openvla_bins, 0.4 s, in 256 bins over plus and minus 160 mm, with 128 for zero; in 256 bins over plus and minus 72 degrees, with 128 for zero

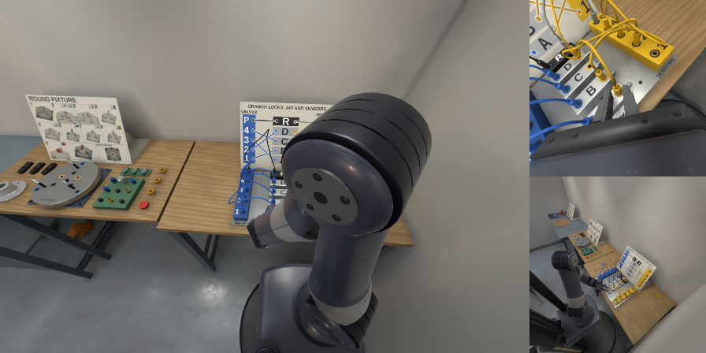R 97 135 655, 45 0 89, 79 48 -39, 20. Base. Camera 662, 0 -63 -78

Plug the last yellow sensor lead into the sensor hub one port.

118 109 88 128 128 128 46 128 128 128
